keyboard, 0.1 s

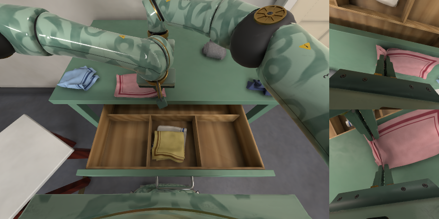R -22 374 397, 0 99 -17, -100 1 8, 4. L -23 371 308, 2 92 38, -100 1 3, 4. Base. Head 0 60. Camera 1186, 0 87 50, 100 0 0

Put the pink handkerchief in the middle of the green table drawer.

R> a2 r12 e1 x3 L> a3 r12 s1 e1 x3
